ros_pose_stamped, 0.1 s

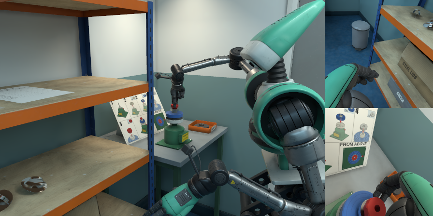R 507 -434 229, 1 0 -100, 13 -99 0, 37, tips 13 20 124, 24 72 125, 6 72 125, -10 43 56, -22 42 51. L 415 304 76, 53 -47 -71, -53 -83 16, 96, tips 15 12 123, 21 -106 124, 4 -106 125, -13 -107 122, -28 -104 102. Base. Camera 247 1007 569, 22 -95 -24, -97 -22 0
right_pose: {position: {x: 0.5070, y: -0.4343, z: 0.2291}, orientation: {x: 0.998, y: 0.065, z: 0.003, w: 0.001}}
right_gripper: {position: 0.0365}
right_thumb: {thumb_x: 0.0128, thumb_y: 0.0204, thumb_z: 0.1241}
right_index: {index_x: 0.0239, index_y: 0.0717, index_z: 0.1251}
right_middle: {middle_x: 0.0061, middle_y: 0.0721, middle_z: 0.1248}
right_ring: {ring_x: -0.0100, ring_y: 0.0430, ring_z: 0.0559}
right_little: {little_x: -0.0219, little_y: 0.0420, little_z: 0.0511}
left_pose: {position: {x: 0.4153, y: 0.3040, z: 0.0757}, orientation: {x: 0.894, y: -0.232, z: 0.340, w: 0.176}}
left_gripper: {position: 0.0960}
left_thumb: {thumb_x: 0.0150, thumb_y: 0.0120, thumb_z: 0.1231}
left_index: {index_x: 0.0211, index_y: -0.1057, index_z: 0.1242}
left_middle: {middle_x: 0.0040, middle_y: -0.1062, middle_z: 0.1253}
left_ring: {ring_x: -0.0126, ring_y: -0.1069, ring_z: 0.1215}
left_little: {little_x: -0.0282, little_y: -0.1044, little_z: 0.1022}
base: {forward: 0.0000, left: 0.0000, turn_left: 0.000}

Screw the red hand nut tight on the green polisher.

right_pose: {position: {x: 0.5067, y: -0.4367, z: 0.2288}, orientation: {x: 0.991, y: 0.132, z: 0.001, w: 0.001}}
right_gripper: {position: 0.0377}
right_thumb: {thumb_x: 0.0117, thumb_y: 0.0193, thumb_z: 0.1242}
right_index: {index_x: 0.0239, index_y: 0.0732, index_z: 0.1252}
right_middle: {middle_x: 0.0061, middle_y: 0.0736, middle_z: 0.1249}
right_ring: {ring_x: -0.0101, ring_y: 0.0433, ring_z: 0.0557}
right_little: {little_x: -0.0215, little_y: 0.0419, little_z: 0.0511}
left_pose: {position: {x: 0.4154, y: 0.3036, z: 0.0757}, orientation: {x: 0.894, y: -0.232, z: 0.339, w: 0.176}}
base: {forward: 0.0001, left: 0.0000, turn_left: 0.000}
